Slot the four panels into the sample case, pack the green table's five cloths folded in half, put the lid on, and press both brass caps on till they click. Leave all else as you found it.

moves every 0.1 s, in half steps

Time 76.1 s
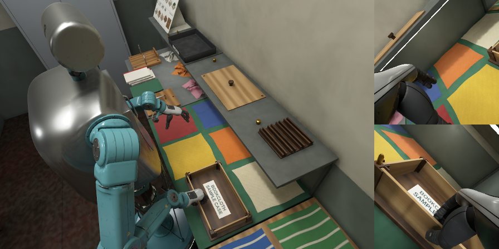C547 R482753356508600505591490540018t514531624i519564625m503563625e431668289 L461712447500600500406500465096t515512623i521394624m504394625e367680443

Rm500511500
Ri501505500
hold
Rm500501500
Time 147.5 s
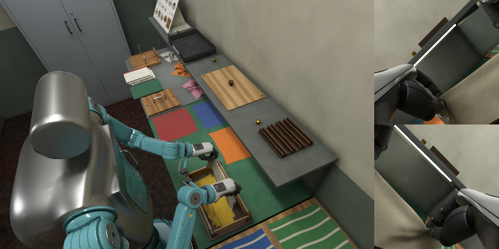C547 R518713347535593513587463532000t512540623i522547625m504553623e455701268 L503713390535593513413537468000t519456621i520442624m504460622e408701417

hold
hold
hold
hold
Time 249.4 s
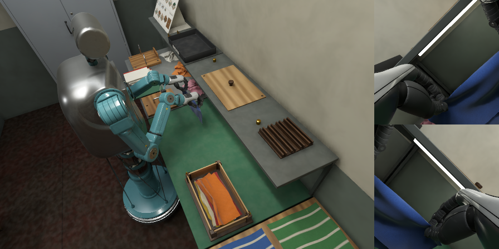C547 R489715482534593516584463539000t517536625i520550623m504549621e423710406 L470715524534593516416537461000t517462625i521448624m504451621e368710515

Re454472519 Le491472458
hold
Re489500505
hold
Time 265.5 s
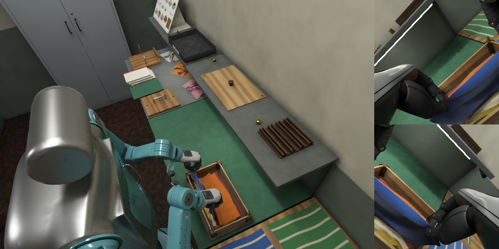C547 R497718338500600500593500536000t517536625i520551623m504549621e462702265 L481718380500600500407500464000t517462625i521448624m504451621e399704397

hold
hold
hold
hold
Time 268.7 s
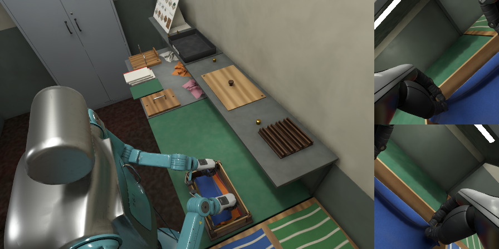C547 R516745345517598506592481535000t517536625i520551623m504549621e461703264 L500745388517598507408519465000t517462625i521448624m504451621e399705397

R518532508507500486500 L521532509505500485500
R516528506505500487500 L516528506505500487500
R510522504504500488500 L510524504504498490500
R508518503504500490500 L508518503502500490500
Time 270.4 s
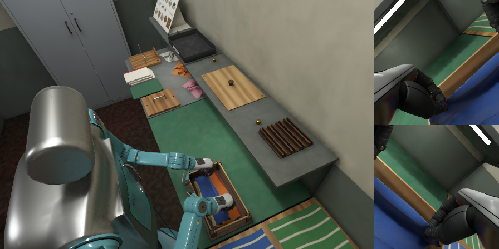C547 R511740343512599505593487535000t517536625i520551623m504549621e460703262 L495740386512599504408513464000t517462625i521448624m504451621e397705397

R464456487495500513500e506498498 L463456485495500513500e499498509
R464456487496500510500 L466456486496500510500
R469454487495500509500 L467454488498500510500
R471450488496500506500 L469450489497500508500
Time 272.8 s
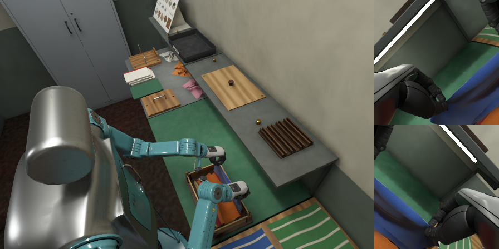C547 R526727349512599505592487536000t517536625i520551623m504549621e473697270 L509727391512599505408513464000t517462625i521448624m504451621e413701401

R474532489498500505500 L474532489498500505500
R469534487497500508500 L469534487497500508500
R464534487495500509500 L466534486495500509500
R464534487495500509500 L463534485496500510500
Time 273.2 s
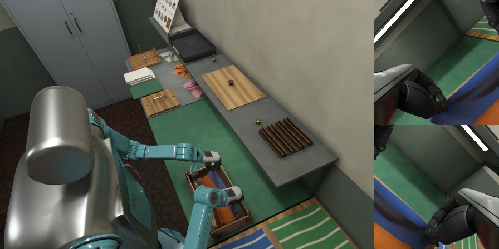C547 R519734346507600503593492536000t517536625i520551623m504549621e469700267 L503734389508600503407508464000t517462625i521448624m504451621e407703400

R462536486496500510500e485508485 L462536486496500512500
R461538484496500512500 L462536486496500512500
R463538483495500513500 L463536485495500513500
R463536485495500513500 L463536485495500513500
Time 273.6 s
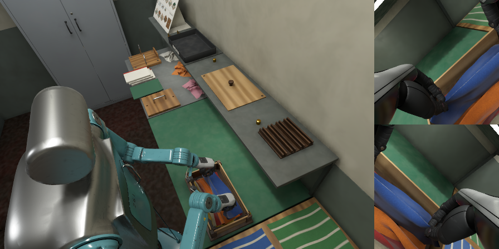C547 R510742343499600500593501536000t517536625i520551623m504549621e465701265 L494742385499600499407499464000t517462625i521448624m504451621e403704398

R467534488495500513500 L467536488495500513500
R472532490495500515500 L470534491495500513500
R476530490495500515500 L476530490495500513500
R482524492495500513500 L482526492495500513500
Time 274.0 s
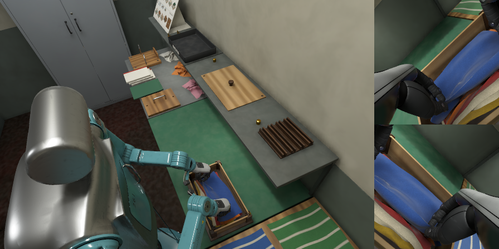C547 R504749340489599496593512536000t517536625i520551623m504549621e462702264 L487749383489599496407488464000t517462625i521448624m504451621e400705397

R485520495494500511500 L487518495496500512500
R490514496495500509500 L490514498498500510500
R495508498 L495508498498500505500
R500502500501500502500
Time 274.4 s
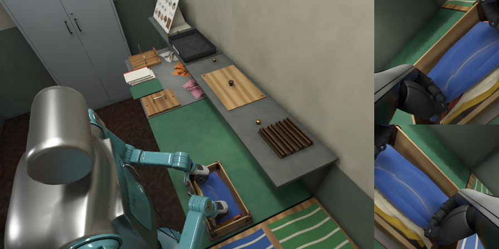C547 R501752339483598493592519535000t517536625i520551623m504549621e462703265 L485752382482598493408481465000t517462625i521448624m504451621e401705397

R500500500
hold
Rt498499499i501509503m500511505 Lt498503499i500494502m500490504
Rt497492499i501517503m500519506 Lt497509499i500486502m500482505
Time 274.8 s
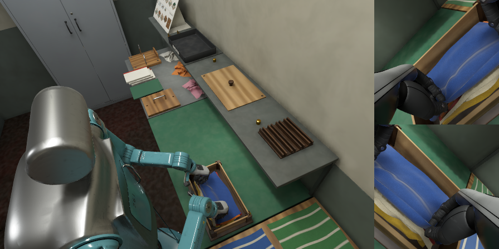C547 R501752339482598493592519535002t517537625i521554624m504554623e462703265 L485752382482598493408481465001t517462624i521446624m504447623e401705397

R500498500t497484498i501524502m501520504 L500498500t497517499i500478502m500481504
R500496500t499482500i500520501m500515501 L500496500t499519500i500480501m500485501
R503496501t500482500i500516500m500514500 L500494500i500488500m500487500e501498508
R503494501501500497500t501486501i500511500m500515500 L500494500501500497500m500492500
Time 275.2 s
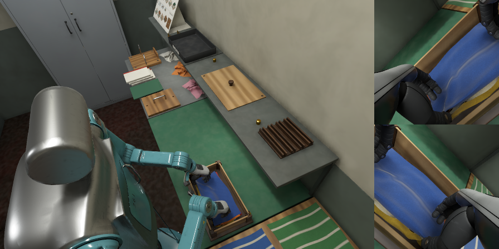C547 R501751339482598493592519535046t515516624i521579626m504575626e462702265 L485751382483598493408481465041t515481624i521424626m504427625e401704397

R500490500500500496500 L501492502m500495500
R500486500502500495500t500496500 L501488502502500495500
R503482501503500492500 L503482501503500492500
R505476502503500492500 L504476500502500490500
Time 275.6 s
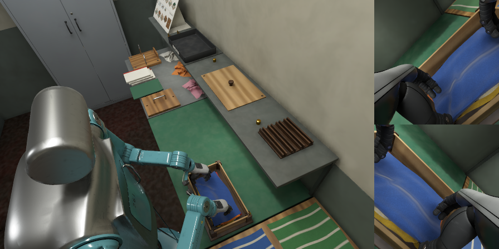C547 R502748340487599495592514536058t515511624i521584626m504584626e462703264 L485748382487599495408486464044t515483624i521424626m504424625e400704398

R505470502503500492500 L507470501502500490500
R510462502504500490500 L510462502504500490500
R512456502505500487500e510496494 L510454504506500489500
R514446498505500487500e516494491 L510446509505500487500
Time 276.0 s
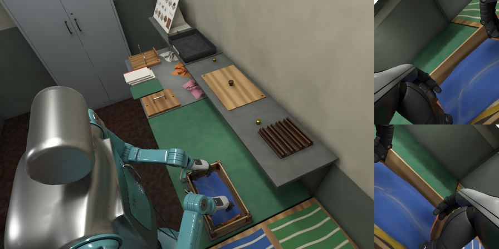C547 R504739340495600499593505536058t515511624i521584626m504584626e463702263 L488739383496600498407495464044t515483624i521424626m504424625e399704399

R518438492504500488500e518492490 L512438512505500487500
R523430488505500487500 L513430516505500487500
R525424487505500487500 L513424516505500487500
R526420485504500488500 L513420516506500489500
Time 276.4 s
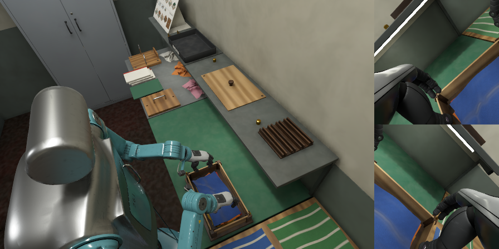C547 R510724338505600502593494536058t515510624i521584626m504584626e466700260 L491724386506600502407506464044t515483624i521424626m504424625e401703401

R527418487504500488500 L514418518506500489500
R525422487504500488500 L513422516504500490500
R525426487504500490500 L513426516502500490500e533488517
R522430486 L512430514501500493500e537486517
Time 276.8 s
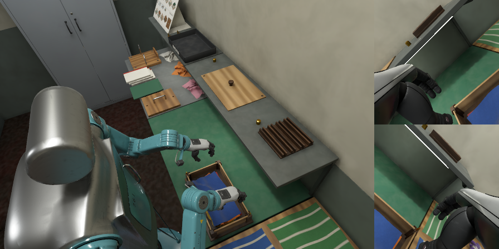C547 R515707335513599505592486536058t515510624i521584626m504584626e472698260 L494707390513599505408514464044t515483624i521424626m504424625e407701404

R521436487500500496500 L511436515502500495500
R520444490502500495500m500499500e531482507 L511446511503500497500
R517456493e526484504 L508456510503500497500
R509470496501500497500 L506468504
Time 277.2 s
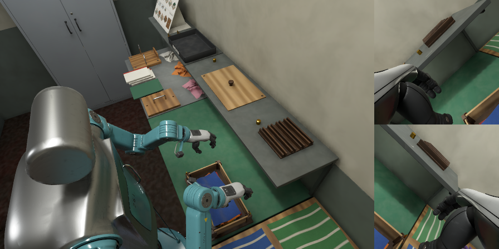C547 R519696333516599507592483536058t515510624i521584626m504583626e478694261 L496696392516598507408518465044t515483624i521424626m504424625e415699406

R504482500 L503482503
R501492502 L501492502
hold
R500500500
hold
L500500500
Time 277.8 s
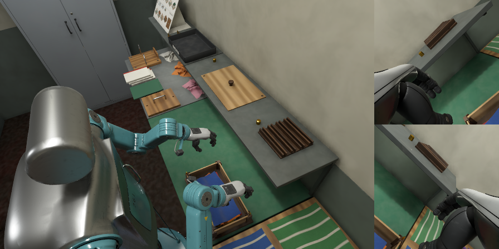C547 R519694333516598507592482536058t515510624i521584626m504583626e479694262 L496694393516598507408518465044t515483624i521424626m504424625e416698406

R500490500e492496508 L500492500e499494492
R500476500e480488515 L500476500e497482482
R500460500e475476519 L499460498e497468477
R497450499e478468520 L499450498e502462478
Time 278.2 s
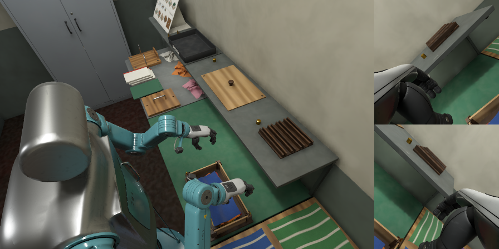C547 R519689333516598507592482536058t515510624i521584626m504583626e476691265 L496689392516598506408517465044t515483624i521424626m504424625e416694403

R500448500e482464520 L500448500e505460481
R500454500e485464515 L501452502e502460484
R500460500e485464511 L500458500e496462486
R500460500e484464509 L500460500e495462487
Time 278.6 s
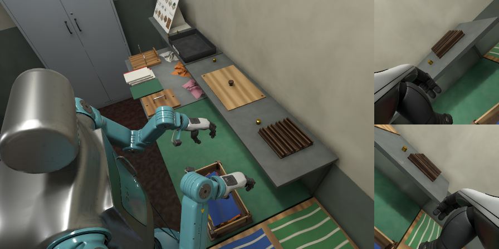C547 R519679333516598506592483536058t515510624i521584626m504583626e472683268 L496679393516598507408518465044t515483624i521424626m504424625e417686399

R500460500e483464511 L500460500e496460486
R500458500e482464514 L500460500e498462484
R500464500e479468513 L500464500e493464483
R500478500e473474509 L500476500e489470483
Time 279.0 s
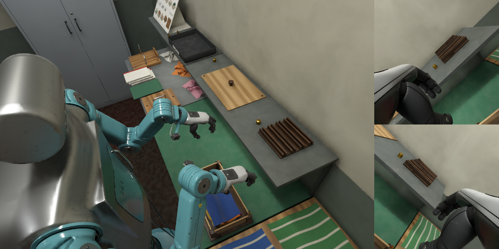C547 R519670333516598507592483536058t515510624i521584626m504583626e469676271 L496670393516598507408517465044t515483624i521424626m504424625e416677396

Re480490508 L500492500e489486485
hold
hold
hold
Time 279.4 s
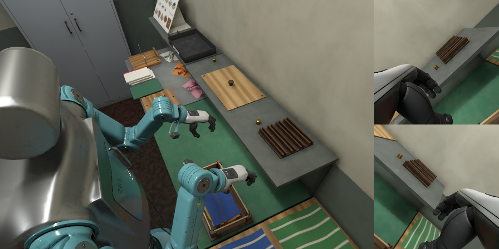C547 R519670333516598506592483536058t515510624i521584626m504583626e466674272 L496670393516598507408517465044t515483624i521424626m504424625e415676394

hold
B500501500
B501506500
B502513500
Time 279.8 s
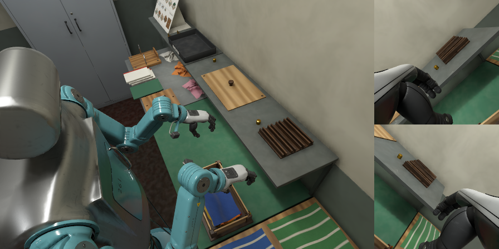C547 R519670333516598507592482536058t515510624i521584626m504583626e466674273 L496669393516598507408518465044t515483624i521424626m504424625e415676395

R500500504 B503521500
B504529500
B505536500
B506542499
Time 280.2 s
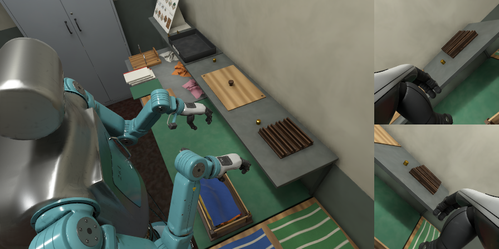C547 R516670346516598507592482536058t515510624i521584626m504583626e463674285 L493669405516598507408518465044t515483624i521424626m504424625e412676407

B507547499
B507552500
B508557500
B509561499
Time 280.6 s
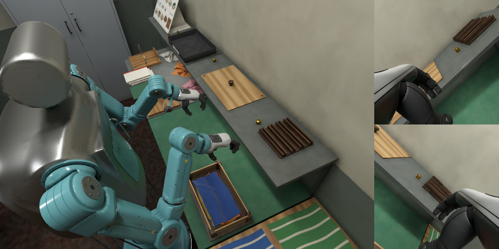C547 R511670368516598507592482535058t515510624i521584626m504583626e457674307 L488669428516598507408518465044t515483624i521424626m504424625e407676430

B509564499
B509566500
B510568500
B510568500
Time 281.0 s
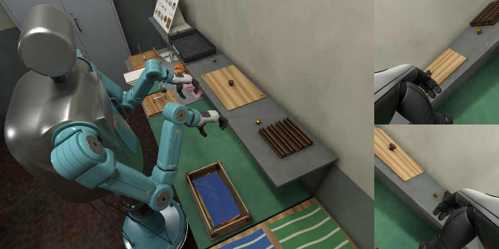C547 R504670398516598506592482535058t515510624i521584626m504583626e450674337 L481669457516598507408518465044t515483624i521424626m504424625e400676459

B510568499
B509567499
B509564500
B509561500
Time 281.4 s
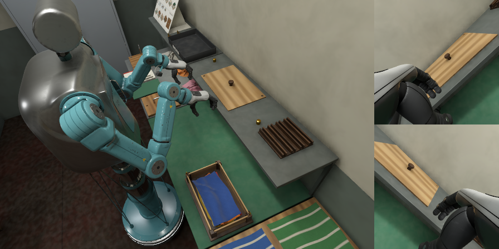C547 R497669427516598506592482535058t515510624i521584626m504583626e443674366 L474669487516598506408517465044t515483624i521424626m504424625e393676489

B508558499
B508554499
B507548500
B506542500
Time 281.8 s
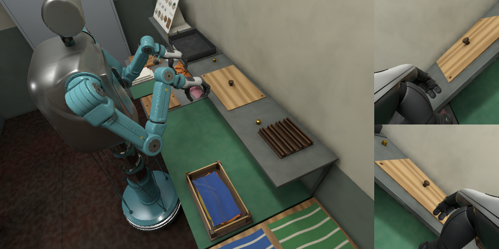C547 R492669451516598506592482535058t515510624i521584626m504583626e438674390 L469670511516598506408517465044t515483624i521424626m504424625e388676513

B505536500
B504530500
B503523500
B502515500
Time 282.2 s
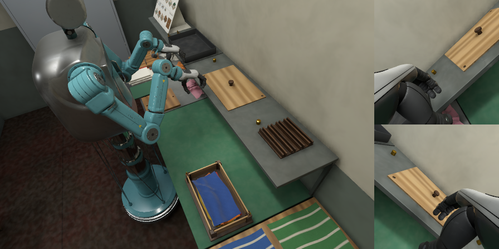C547 R488669465516598506592482535058t515510624i521584626m504583626e435674404 L466670525516598506408517465044t515483624i521424626m504424625e385676527

B501507500
hold
hold
hold
